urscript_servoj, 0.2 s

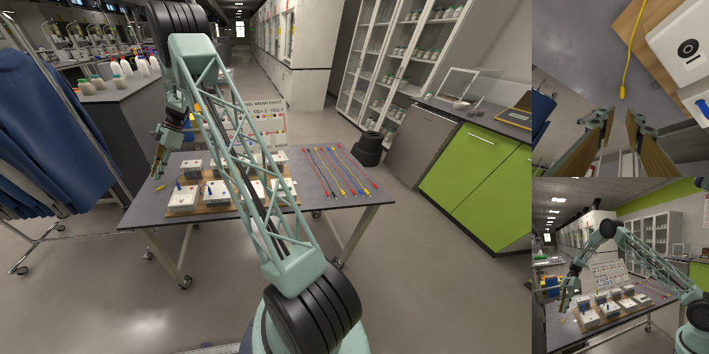R joints 19 48 83 40 66 55, 893 -91 94, 5 60 -80, -100 10 1, 26. Torso joints 25. Base. Camera 32 141 645, 46 -62 -63, -80 -60 0
servoj([0.3346, 0.8303, 1.4517, 0.6919, 1.1519, 0.9513])
rq_move(218)
set_torso([0.025])
set_base([0.000, 0.000, 0.0000])

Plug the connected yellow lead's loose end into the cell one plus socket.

servoj([0.3382, 0.8438, 1.4759, 0.7190, 1.1121, 0.9155])
set_base([0.000, 0.000, -0.0002])
